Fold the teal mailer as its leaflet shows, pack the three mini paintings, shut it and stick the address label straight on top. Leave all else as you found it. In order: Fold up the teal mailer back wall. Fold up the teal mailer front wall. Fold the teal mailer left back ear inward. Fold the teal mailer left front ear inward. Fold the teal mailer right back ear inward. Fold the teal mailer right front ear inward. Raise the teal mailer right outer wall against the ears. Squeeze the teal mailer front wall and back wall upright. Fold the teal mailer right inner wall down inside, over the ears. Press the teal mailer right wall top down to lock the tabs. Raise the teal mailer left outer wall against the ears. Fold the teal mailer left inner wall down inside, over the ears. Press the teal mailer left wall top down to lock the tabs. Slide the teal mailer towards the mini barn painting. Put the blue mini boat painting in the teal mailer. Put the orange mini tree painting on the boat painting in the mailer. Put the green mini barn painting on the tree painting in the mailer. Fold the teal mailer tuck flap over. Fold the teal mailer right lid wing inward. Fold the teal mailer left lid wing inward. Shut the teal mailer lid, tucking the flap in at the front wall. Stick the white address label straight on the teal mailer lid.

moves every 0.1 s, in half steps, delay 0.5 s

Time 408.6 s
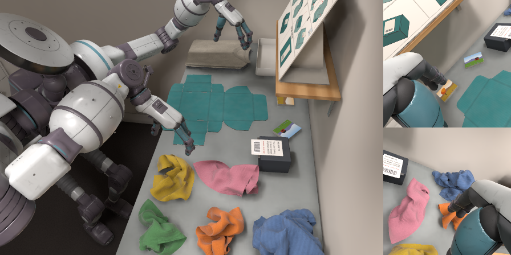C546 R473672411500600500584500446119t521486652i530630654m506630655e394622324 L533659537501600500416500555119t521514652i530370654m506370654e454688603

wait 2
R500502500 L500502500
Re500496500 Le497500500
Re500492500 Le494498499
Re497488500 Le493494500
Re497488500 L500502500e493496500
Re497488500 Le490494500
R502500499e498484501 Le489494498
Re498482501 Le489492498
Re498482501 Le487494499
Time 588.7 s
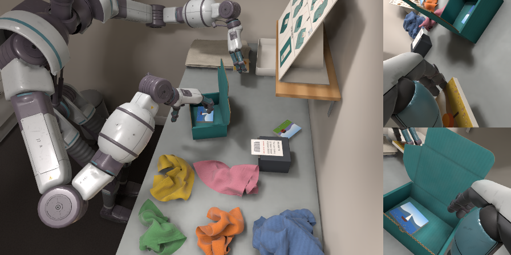C546 R487693461499598520594494534119t521487652i530629654m506629655e393681358 L547701562538592496511500599093t521497653i530382654m505386655e438671643

R602508474489474498500 L405492465
R614510487489472498500 L417496439
R618510496489474498500 L432496419501506502500
R618510504490476497500 L439500408501510502500
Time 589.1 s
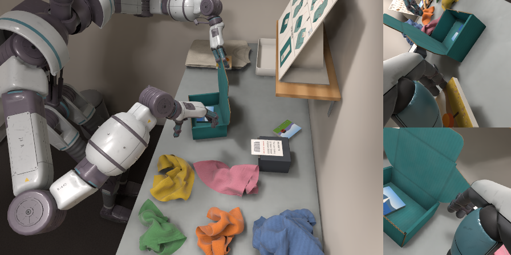C546 R492693441501599515594494534119t521487652i530629654m506629655e386671349 L525698565537593497509500600093t522497653i530382654m505386655e421661656

R612510518492478499500 L452498399500512500500e539558462
R605512536493482497500 L466502394497510500500e550584442
R597514556495488496500 L487502389e563600423
R590520571 L504508386498498501500
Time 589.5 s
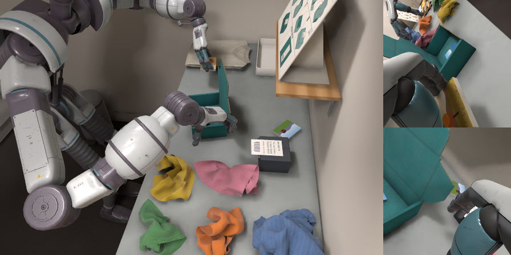C546 R510694434500600508587496548119t521487652i530629654m506629655e399670352 L506696559538593497508500600093t522497653i530382654m505386655e411654663

R584522580498498497500 L514506382498492501500
R575532584499500498500 L515510381498486501500
R565542586 L514514386497486500500
R553552587 L514520393499488498500
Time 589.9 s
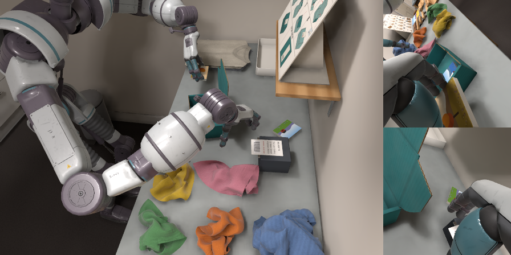C546 R533696437499600502579499562119t521487652i530629654m506629655e419671363 L496696539537593495514499599093t522497653i530382654m505386655e418664656

R550564580e540518570 L512522415e533556412
R553570567e536514568 L508520440
R568564543e540506565 L505516469t500486500m501502499
R581550523e545494566 L503508488
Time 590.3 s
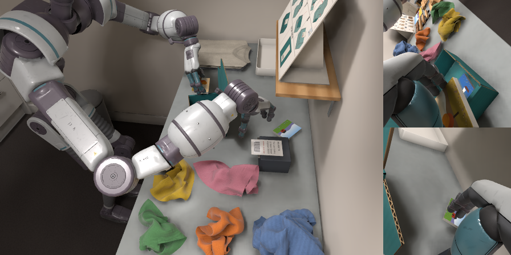C546 R550701452500600501577500564119t521487652i530629654m506629655e436672379 L498698516537593497510499599093t522497653i530382654m505386655e433683636

R594530501
R599512488
R588502481
R564500486
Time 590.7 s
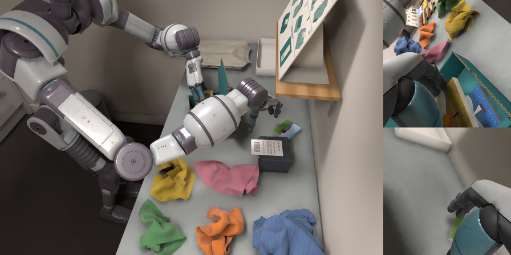C546 R561713468500600500577500564119t521487652i530629654m506629655e446675393 L501702499537593499505499600093t522497653i530382654m505386655e441694618

R537500493
hold
hold
hold
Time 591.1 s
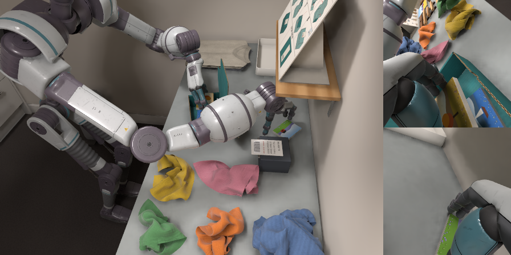C546 R578720470499600501577500564119t521487652i530629654m506629655e456671407 L501703497538593499505500600092t521497653i530382654m506387654e442695617

hold
L500500500500498500500
L500500490500494500500
L500504476500490500500
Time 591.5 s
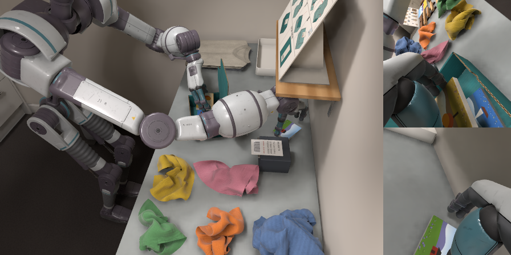C546 R587720468500600501577500564119t521487652i530629654m506629655e462666414 L501703497538593498505500600092t521497653i530382654m506387654e441695617

L500518463500486500500t502486501i499512501m501500501
L501536460500484500500
L500556473500488500500
R500500500 L499568488
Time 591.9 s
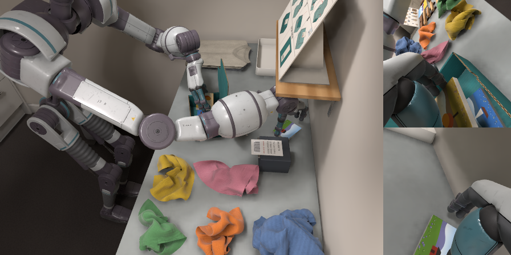C546 R587720468500600500577499564119t521487652i530629654m506629655e462666414 L501703497538593498504500600092t521497653i530382654m506387654e441695617

L499566498
L498552501
L500534500
L502518499t501490501i499509501
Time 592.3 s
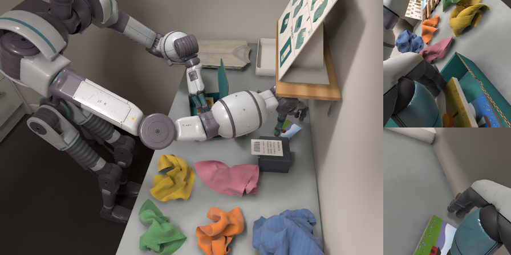C546 R587720468501600500577499564119t521487652i530629654m506629655e462666414 L501706491537593502496500600092t521497653i530382654m506386654e441700610

Lt500496500i500503500
Lt500499500i500499500
Lt501500500m500499501
L501506502t501500500i500499500m500498500
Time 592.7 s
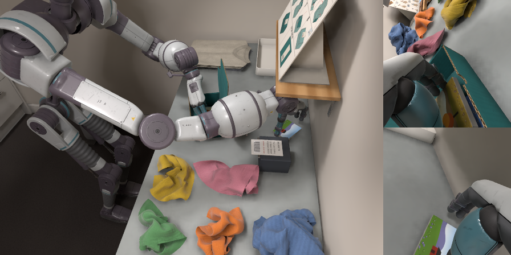C546 R587720468501600500577499564119t521487652i530629654m506629655e462667414 L501719490537593503493500600092t522497653i530382654m507386655e436704609

Lt500501500i500499500m500498500
Lt500503500i500497500m500496500
Lt500508500i500494500m500491500
Lt500511500m500490500
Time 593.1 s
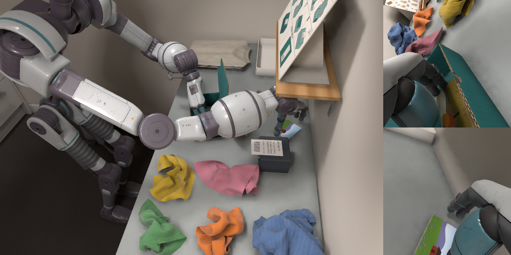C546 R587720468501600500577499564119t521487652i530629654m506629655e462666414 L501720489538593502493501600094t521498653i530382654m506387654e435704610

Lt500508500i500498501m500494500
Lt500502500i500502501m500499500
Lt500498500
hold
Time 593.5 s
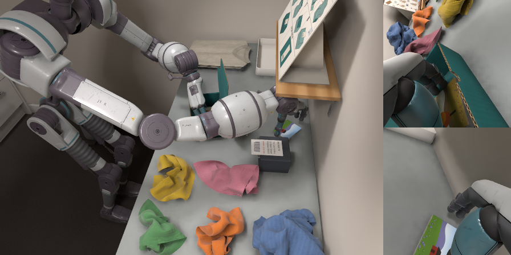C546 R587720468501600500577499564119t521487652i530629654m506629655e462667414 L501721490537593502493500600098t521500653i530378654m506384654e435704610

Lt500499500
hold
hold
L498500504
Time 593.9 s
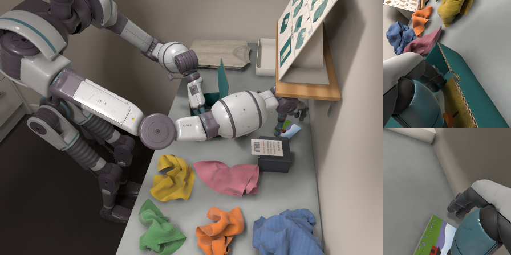C546 R587720468501600500577499564119t521487652i530629654m506629655e462667414 L502721490537593502493500600115t521510653i530374655m506375655e435704610

L496500508
L492500516
L488498521
L490498527500502500500
L494498529500506500500
L499502530500512500500
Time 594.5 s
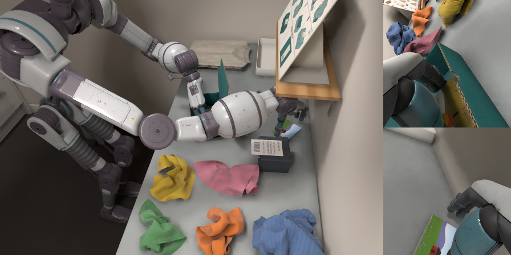C546 R587720468501600500577499564119t521487652i530629654m506629655e462666414 L501721490537593502493500600111t521508653i530376655m506376654e435704610

L503502532500514500500
L506502533501516502500
L506500533501514502500
L506500533500514500500t500501500
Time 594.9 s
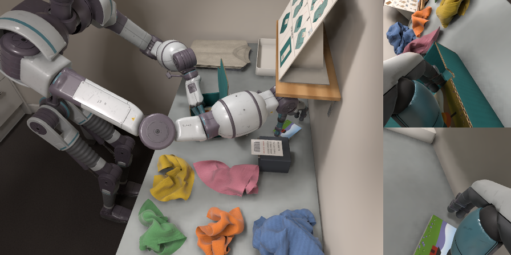C546 R587720468501600500577499564119t521487652i530629654m506629655e462667414 L499721494538593502494500600111t521508653i530376655m506376654e432702614

L507500530498514501500
L507500527498514501500
L505500521500510500500
L501500509500506500500
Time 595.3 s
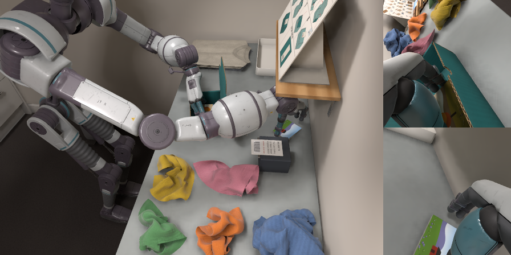C546 R587720468501600500577499564119t521487652i530629654m506629655e462667414 L500721500538593499503500600111t521507653i530376655m506376654e432697622

L499500496
L500498490501502502500
L499498491
L500498493500500500500
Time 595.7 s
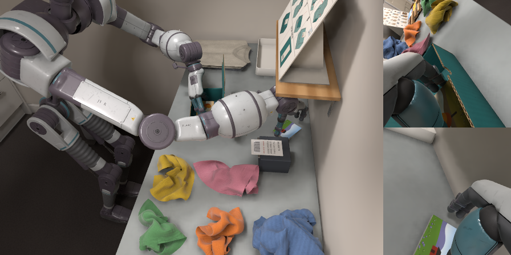C546 R587720468501600500577499564119t521487652i530629654m506629655e462667414 L501721505537593495513500599111t521508654i530376655m506376654e432691628

hold
L500500500
hold
hold
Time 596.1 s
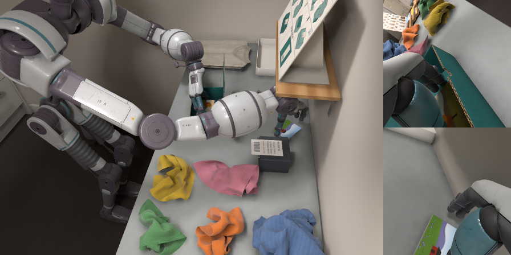C546 R587720468501600500577499564119t521487652i530629654m506629655e462667414 L501721506537593494516500599111t521508653i530376655m506376655e433690629

R500502500
R497508500
R496512501
R494512499
R497510500500498500500
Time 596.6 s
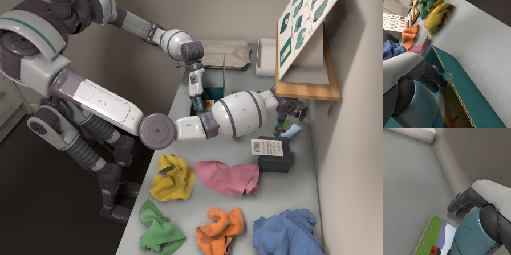C546 R587720468501600500577499564119t521487652i530629654m506629655e462666414 L501721505537593494516500599111t521508653i530376655m506376655e434691628

R497512500
R498514501
R500514500
R500512500
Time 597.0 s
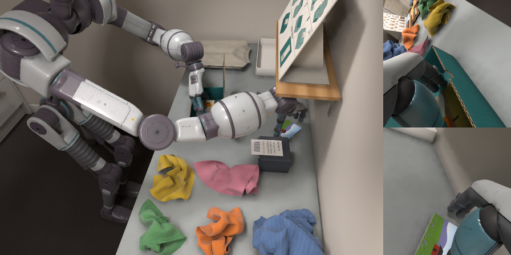C546 R587721468501600500577499564119t521487652i530629654m506629655e461667414 L501721505537593494516500599111t521508653i530376655m506376655e434691628

R500512500
R499512498
R502512499
R502512499
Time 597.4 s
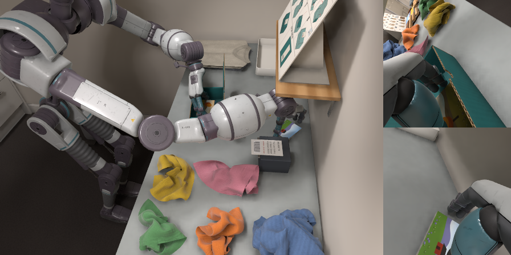C546 R586724468500600500576499565119t521487652i530629654m506629655e461668414 L501721505537593494516500599111t521508653i530376655m506376655e434691628

R500500500
hold
hold
hold
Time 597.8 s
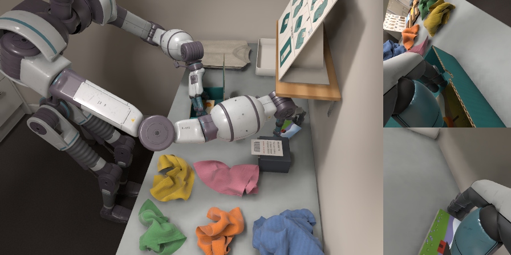C546 R586726468500600500576499565119t521487652i530629654m506629654e461669415 L501721505537593494516500599111t521508653i530376655m506376655e434691628

hold
hold
Rt500504501i500497501m500499500
Rt500508501i500493501m500496500
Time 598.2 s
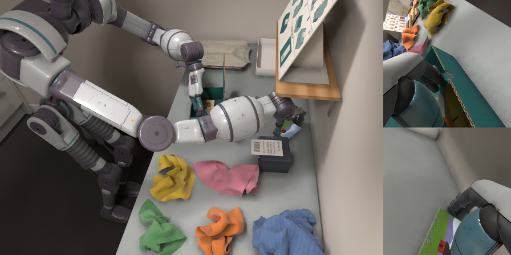C546 R586726468501600501576499565119t521487652i530629654m506629654e460669415 L501721505537593494516500599111t521508653i530376655m506376655e434691628

Rt500511501i500490501m500492500
Rt500511500i500489500m500490500
Rt500510500i500490500m500489500
Rt500504500i500496500m500489500
Ri500499500m500501500
Rt500509501i499496501
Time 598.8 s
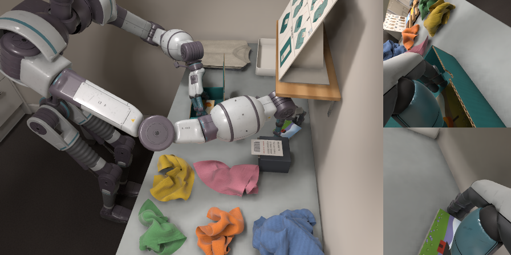C546 R586726468501600500576499565116t521491653i530626655m506629654e461669415 L501721505537593494516500599111t521508653i530376655m506376654e434691628

Rt500515501i499493501m500502500
Rt500513501m500499500
Rt501513501i500489501m500496500
R500498500
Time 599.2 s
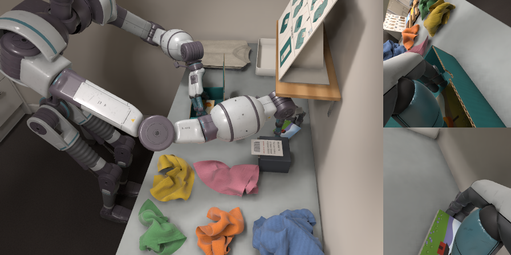C546 R586726468501600501576499565097t521499653i530616655m506617654e461669415 L501721505537593494516500599111t521508653i530376655m506376655e434691628

R500492500
R500486500
R500480500
R500480500
R500480500
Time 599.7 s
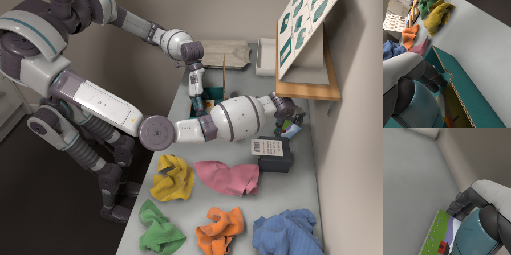C546 R586726468501600500576499565096t521502653i530617655m506619654e461669415 L501721505537593494516500599111t521508653i530376655m506376655e434691628

hold
R500494500
hold
hold
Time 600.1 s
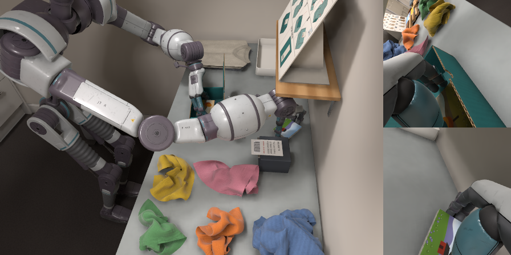C546 R586723468501600500576499564096t521502653i530617655m506618654e461669414 L501721505537593494516500599111t521508653i530376655m506376655e434691628

R484500504 L500482500
R464500509 L500462500
R433498513 L498432501
R413492513 L495414506501498502500
R402478511 L493406527501492504500
R408458502e451516432 L487418551501486509500
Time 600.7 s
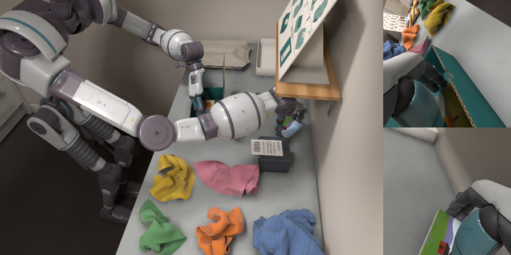C546 R586721468501600500576499565096t521502653i530617655m506618654e461668414 L501721505537593494516500599111t521508653i530376655m506376655e434691628

R419436484 L485442572502480513500
R433424465 L487462581503474518500
R441424442 L491480583505470521500
R443434425 L497488581506466523500
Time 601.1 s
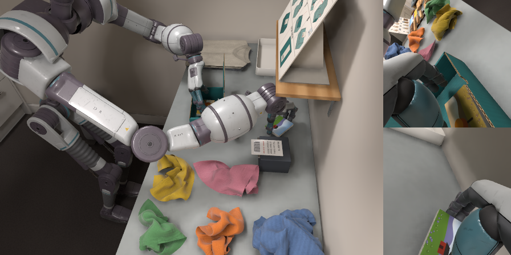C546 R575720470501600500576499564096t521502653i530617655m506618654e453674405 L501709505537593494515500599111t521508653i530376655m506376655e438687629

R441452412501496504500 L498494576505466524500
R436466408500492503500 L500494572504464522500e470460541
R427476409500488503500 L500496569505464521500e471462538
R418482414500484503500 L498496566506462518500e472462533
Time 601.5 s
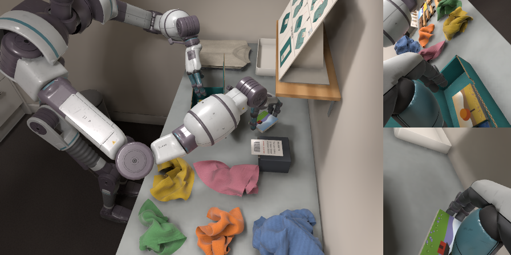C546 R559709468502600500577498564096t521502653i530617655m506618654e444676391 L497696518530596499503500600111t521508653i530376655m506376654e436678639

R412486423500482503500 L500494562506464518500e474456536
R406492435500480503500 L499496557504466516500e478458531
R398492455501478502500 L501498546505472514500
R391492472501478502500 L499500533503480510500
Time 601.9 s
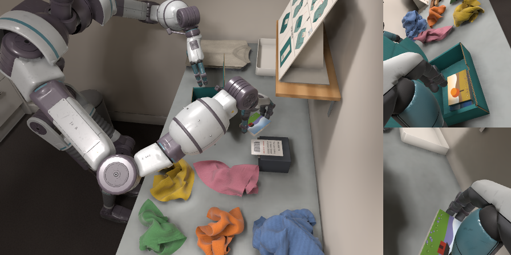C546 R547699452501600500575499566096t521502653i530617655m506618654e434673377 L496694534514599507480496598111t521508653i530376655m506376655e430668649

R385492487500478503500 L500498517
R383492498500480503500e423478454 L500498507501496502500
R391494512500480503500t502513501e434480464
R405496529502478503500e452486475 L500500500
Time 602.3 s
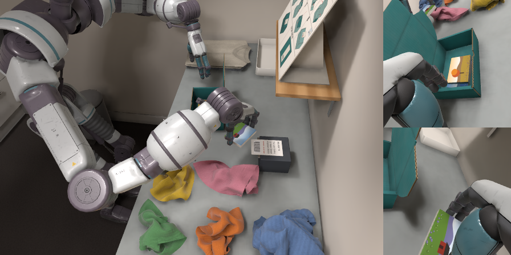C546 R530696436501600500567499574096t521502653i530617655m506618654e419670363 L495693546499599511457490590111t521508653i530376655m506376654e424660656

R429500559502478503500
R450500585500478503500
R468504607500480503500
R481504614501480502500
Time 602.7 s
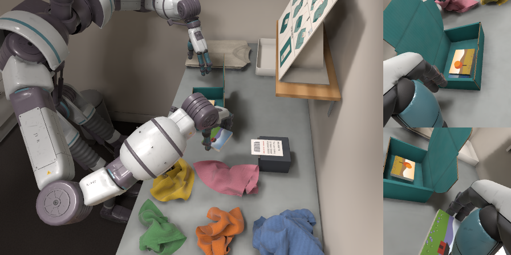C546 R507694433501600500555500583096t521502653i530617655m506618654e402668352 L495693551493599511449487585111t521508653i530376655m506376655e422656658

R497506616501480502500
R509508615501478502500
R523510614500480500500
R533512614500482500500
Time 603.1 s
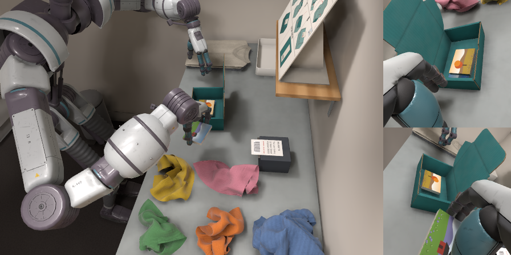C546 R491694443501600500543500590096t522502653i530617655m506618654e398667350 L495693551493599512449486585111t521508653i530376655m506376655e422656658

R536512615500484500500
R533516611500488500500
R532520605502492499500
R530524597502496499500
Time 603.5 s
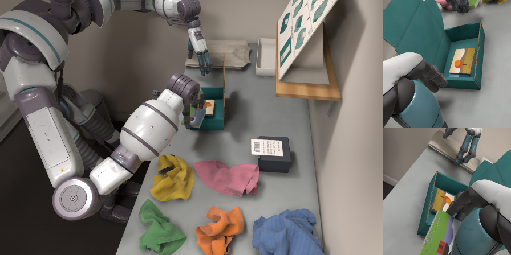C546 R489695466500600500530500596096t522502653i530617655m506618654e412675362 L495693551493599512449486585111t521508653i530376655m506376655e423656658

R524522574502498499500
R518516549
R508508521
hold
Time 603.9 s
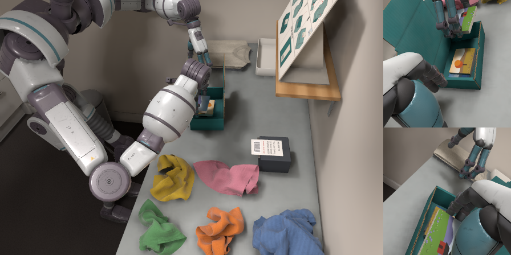C546 R496698488499600499519501598096t522502653i530617655m506618654e429680379 L495693551493599512449486585111t521508653i530376655m506376655e423656658

hold
Rt500513501
hold
hold
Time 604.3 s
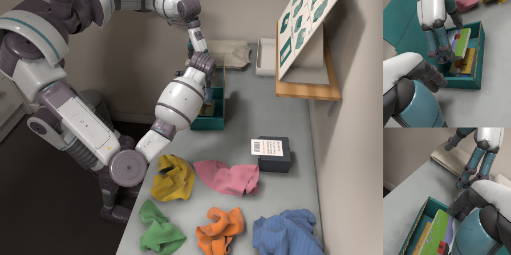C546 R500702504499600499516501599096t522502653i530617655m506618654e438683392 L495693551493599512449486585111t521508653i530376655m506376655e422656658

R501512502
R500528503500498500500
R498550504
R498560504
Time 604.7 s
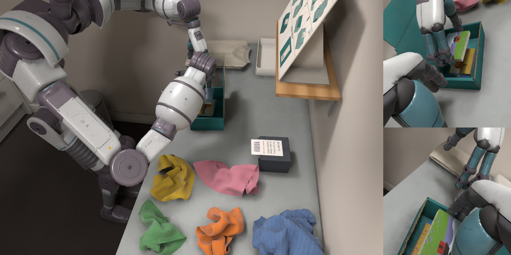C546 R501702505500600500517500599096t522502653i530617655m506618654e438683392 L495693551493599512449486585111t521508653i530376655m506376655e422656658

R498560501500498500500
R500548500
R500530500
R498518501t500509501i500492501
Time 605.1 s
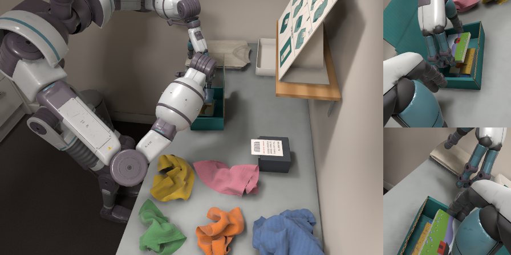C546 R501705505500600500516500599096t522502654i530617655m506618654e437684392 L495693551493599512449486585111t521508653i530376655m506376655e422656658

Rt500503500i500497500m500499500
Rt500499500i500501500m500501500
hold
Ri500501500m500502500
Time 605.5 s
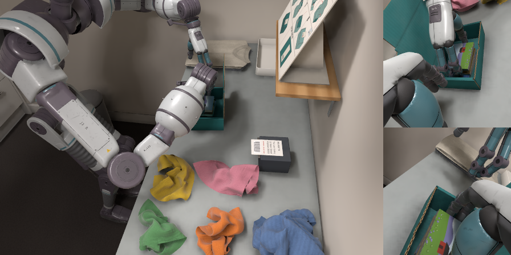C546 R500716506500600500515500599096t522502654i530617655m506618654e434688393 L495693551493599512449486585111t521508653i530376655m506376655e422656658

Rt500499500i500501500
Rt500497500i500503500m500503500
Rt500496500i500504500m500503500
Rt500496500
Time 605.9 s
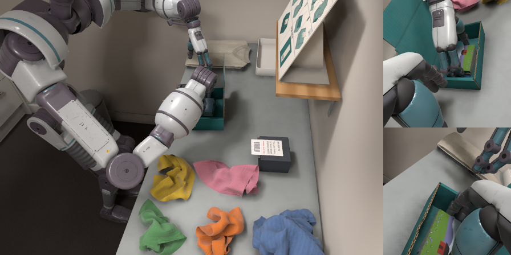C546 R500718506500600500515500599097t522500653i530617654m506618654e433689393 L495693551493599512449486585111t521508653i530376655m506376655e422656658

Rt500497500i500501500
hold
hold
hold
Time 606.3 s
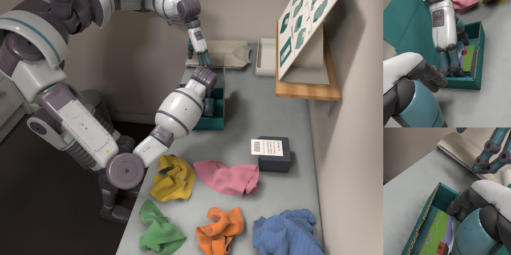C546 R500718506500600500515500599101t521498653i530620654m506620654e433689393 L495693551493599512449486585111t521508653i530376655m506376655e422656658

R500484500 L500500497500502500500t500498500i500503500m500503500
R500466500t500502500i500497500m500498500 L500502497500504500500t500494500i500507500m500507500
R500440497502502499500t500505500i500494500m500494500 L501502494499506498500t500491500i500509500m500510500
R498428494502506499500t500508500i500491500m500491500 L499502491497506500500t500490500i500510500m500511500
R495426486502516496500t500510500i500490500m500489500 L497502490497508500500t500490500i500510500m500511500
R495440479504524495500t500511500i500490500m500489500 L497502490497508500500t500490500i500511500m500511500
R492454471507532493500t500511500i500489500m500489500 L499502488499510498500t500490500i500511500m500511500
